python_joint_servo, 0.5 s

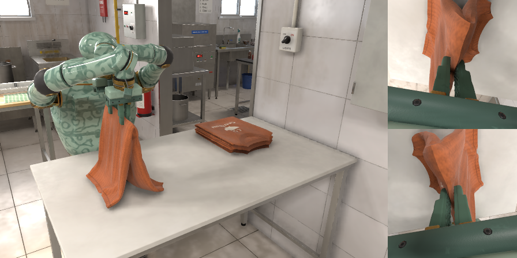R joints 126 12 -90 55 -126 144 -5, 582 -103 288, -14 1 -99, -9 -100 0, 7. L joints 135 -4 -89 76 151 -115 115, 465 -90 291, 14 -2 -99, 8 100 -1, 8. Torso joints 214. Base. Camera 1527 -550 652, -73 58 -36, 62 79 2
right.servo_j([2.195, 0.213, -1.564, 0.958, -2.195, 2.520, -0.088])
right.gripper.move(0.007)
left.servo_j([2.365, -0.065, -1.557, 1.331, 2.638, -2.003, 2.001])
left.gripper.move(0.008)
torso.move(0.214)
base.move(0.000, 0.000, 0.000)

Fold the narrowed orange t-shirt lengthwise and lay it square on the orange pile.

right.servo_j([2.297, 0.191, -1.657, 0.860, -2.165, 2.601, -0.230])
left.servo_j([2.436, -0.126, -1.545, 1.185, 2.746, -2.091, 1.975])
left.gripper.move(0.007)
